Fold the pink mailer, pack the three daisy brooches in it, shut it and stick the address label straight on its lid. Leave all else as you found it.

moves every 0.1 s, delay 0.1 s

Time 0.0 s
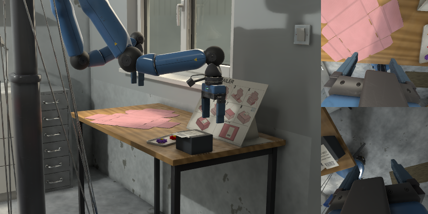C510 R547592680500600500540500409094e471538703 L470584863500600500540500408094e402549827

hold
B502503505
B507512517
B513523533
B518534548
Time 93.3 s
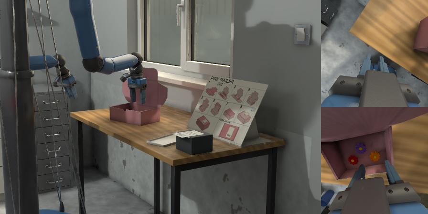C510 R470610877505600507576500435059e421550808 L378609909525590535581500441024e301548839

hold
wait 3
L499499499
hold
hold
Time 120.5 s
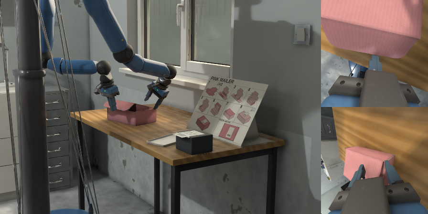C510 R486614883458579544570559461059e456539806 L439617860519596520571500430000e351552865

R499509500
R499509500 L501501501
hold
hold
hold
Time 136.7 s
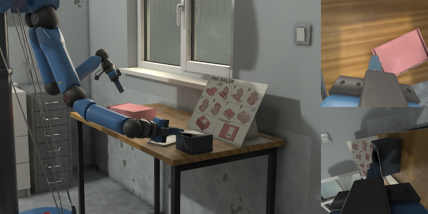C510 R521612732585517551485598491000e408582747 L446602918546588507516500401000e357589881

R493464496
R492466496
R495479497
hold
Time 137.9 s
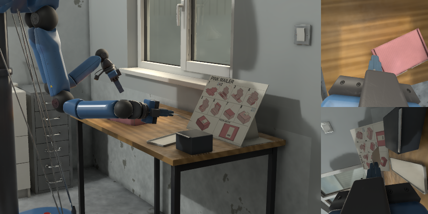C510 R509599753583518553485598491000e391589761 L446602918546588507516500401000e357589881

R479501551
R479501551501498500500
R479500551501497500500
R479500551500497500500
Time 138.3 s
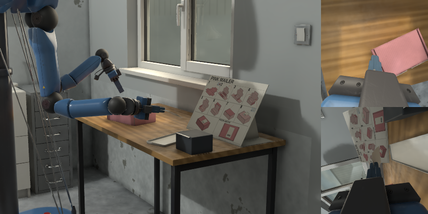C510 R501599773581518555485598491000e380591768 L446602918546588507516500401000e357589881

R480501550
R480501551500498499500
R479500551500497499500
R479500551500497500500
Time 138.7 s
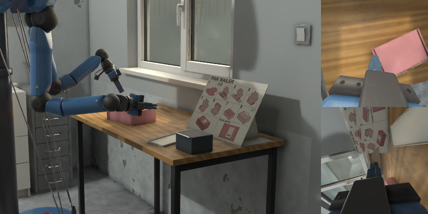C510 R491600798580517558486598489000e365590770 L446602918546588507516500401000e357589881

R480501551501497500500
R480501551
R480501550500498500500
R479501551500497500500
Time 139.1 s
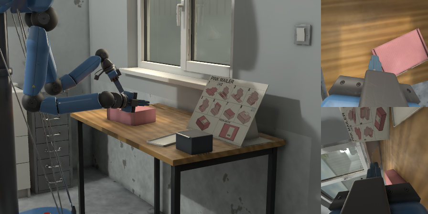C510 R482600820578517560486598489000e359589765 L446602918546588507516500401000e357589881

R480501550500497500500
R481501549
R482501546500498500500
R483500543500497500500
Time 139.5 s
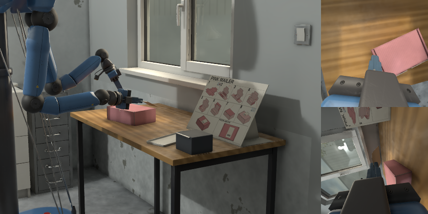C510 R473601842576517563487599489000e362590761 L446602918546588507516500401000e357589881

R484500542
R483500543500498500500
R482501543500498500500
R482500545501498500500
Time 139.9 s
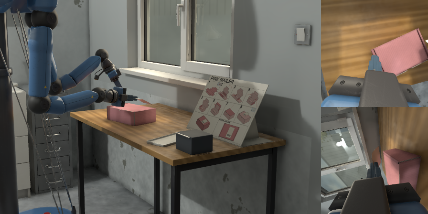C510 R467601858574517565487599488000e367590762 L446602918546588507516500401000e357589881

R481501546501498501500
R483501541500498501500
R486501534500498500500
R492500520
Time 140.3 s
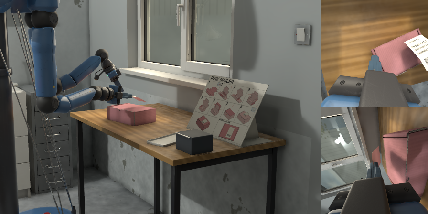C510 R459601877573517567487599489000e375591768 L446602918546588507516500401000e357589881

R497500506
hold
hold
R500509500500499500500 L508501492500502501500
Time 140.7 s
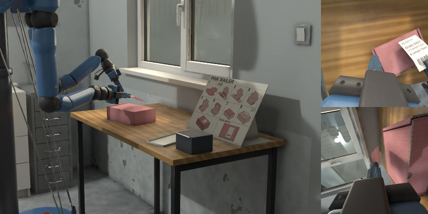C510 R458601880572517567487599489000e376591771 L446602918546588507516500401000e357589881

R500518501 L517502484500505502500
R500520500 L525503478500507504500
R499517500 L530504473500508505500
R498516498 L533504469500509505500
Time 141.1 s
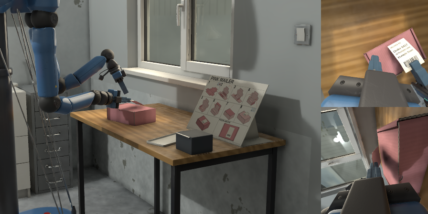C510 R458609880572517568488599489000e376591771 L456604909542591503506501400000e365587881

R497514497 L533504468500509504500
R497514497 L532504469500509504500
R497512498 L529506472500509504500
R498508499 L521512479499507503500
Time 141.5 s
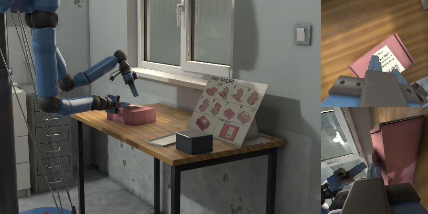C510 R457615879572517568488599489000e376591771 L469606897536593499494501400000e375584881

L511518486499504502500
L504521492
L499520497
L498518499
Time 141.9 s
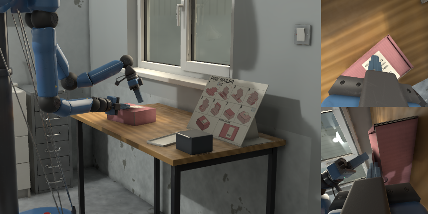C510 R456616879572517568487599489000e376591771 L473614891534594496489500401000e379582879

L499515500
L500508500
hold
hold
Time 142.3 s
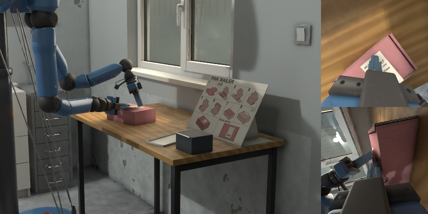C510 R456616879572517568488599488000e376591771 L473617891534594496489500401000e377583879

R500497500500500501513 L500506500
R501494500
R500495500500500500500
hold
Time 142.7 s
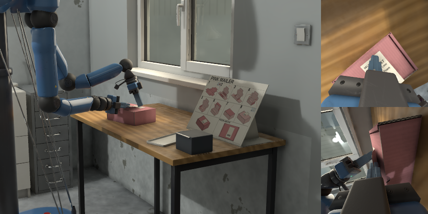C510 R457615879572517568487598488000e376591771 L473617891534594496489500401000e377583879

hold
R499500498
R492500491
R485498484500500500517
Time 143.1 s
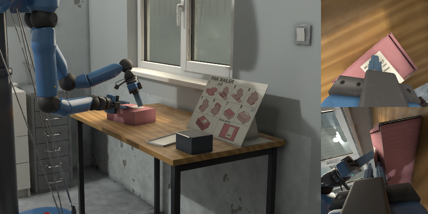C510 R454614877572517568488599488013e375591768 L473617891534594496489500401000e377583879

R484494478
R489490475
R503484475
R517477476
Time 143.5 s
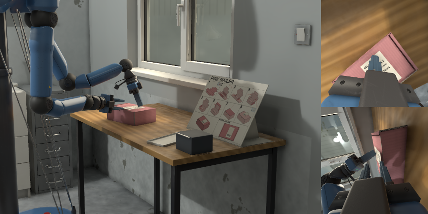C510 R450610867571517568488598488030e369590758 L473617891534594496489500401000e377583879

R523474477
R523475477
R522476478 L500505500
R520478481 L498499499
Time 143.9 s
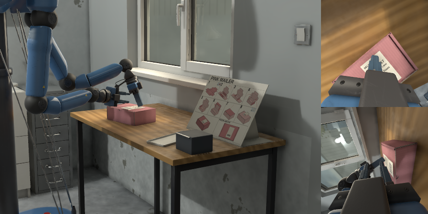C510 R460598856572517568488599488030e364590758 L473617891534594496489500401000e377583879

R516482484 L495492496
R509489491 L488491488
R502496497 L481496482
L484505485
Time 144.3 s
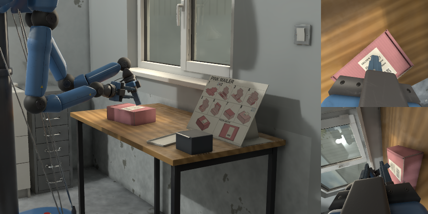C510 R465593852571517568487599488030e364590759 L468615887534594496489500401000e373585877

L492512493
L497511498
R501501500 L500506500
L500507500
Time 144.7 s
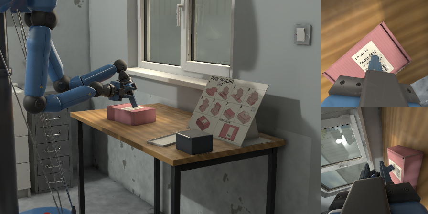C510 R464593852572517568488599488030e363590759 L466618885535594496489500401000e370586876

hold
hold
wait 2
L499505500
L498498498
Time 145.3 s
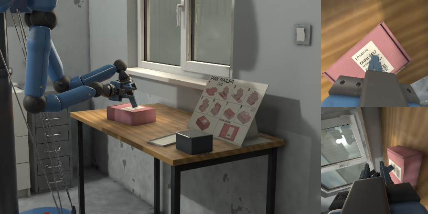C510 R464593852572517568488599488030e363590759 L466618885535594496489500401000e370586876

L495491495
L488490489
L481496483
L484506485
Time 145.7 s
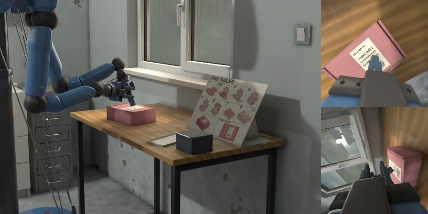C510 R465593852572517568488599488030e363590759 L462615881534594496489500401000e368587875

L492513492
L498512498
L500507500
hold
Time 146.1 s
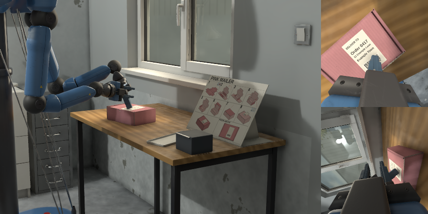C510 R464593852572517568488599488030e363590759 L459618878535594496489500401000e363588874

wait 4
R502501501
hold
hold
hold
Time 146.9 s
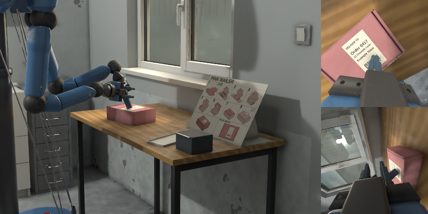C510 R464593852572517568488599488030e364590759 L459618878535594496489500401000e363588874

L499494501
L497483503500500501530
L489477514
L477480525
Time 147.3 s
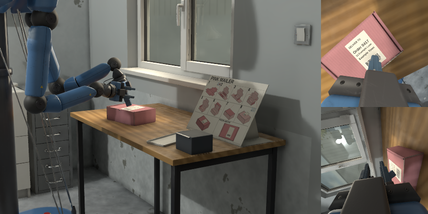C510 R465594852572517568488599488030e364590759 L457612881534594496489500401000e363588874

L470485531
L470489531
L475493526
L482495520
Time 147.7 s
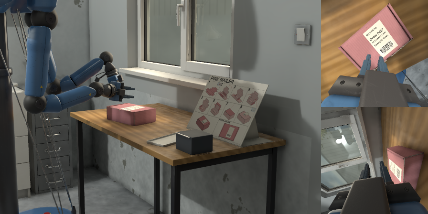C510 R464593852572517568488599488030e364590759 L444607893534594496489500401030e356589876

L491497511
L497499504
hold
hold
R500490500500500500530 L500490500500500500530
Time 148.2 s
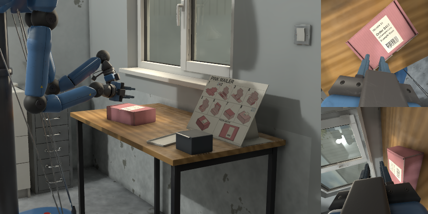C510 R465593852572517568488599488030e364590759 L442606896534594496489500401030e355590876

R500482500 L500482500
R500487500 L500487500
hold
R500499500
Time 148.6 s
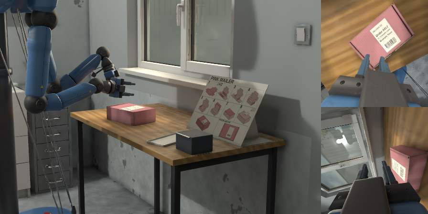C510 R465589852572517568488599488050e364590759 L442601896534594496489500401031e358589877

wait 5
R499500500
hold
R499499500
hold
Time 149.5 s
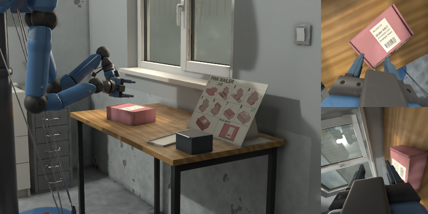C510 R465588852572517568488599488060e364590759 L442601896534594496489500401060e358589877

hold
hold
hold
hold
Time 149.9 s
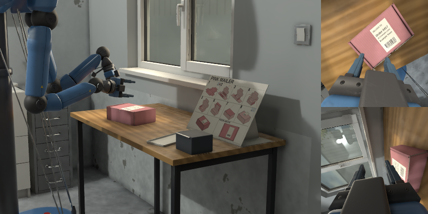C510 R464588852572517568488599488060e364590759 L442601896534594496489500401060e358589877

hold
hold
hold
hold
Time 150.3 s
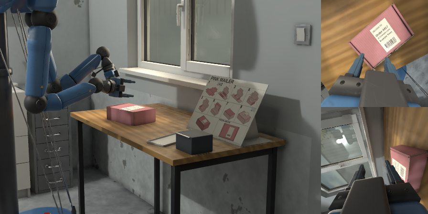C510 R464588852572517568488599488060e364590759 L442602896534594496489500401060e358589877

done
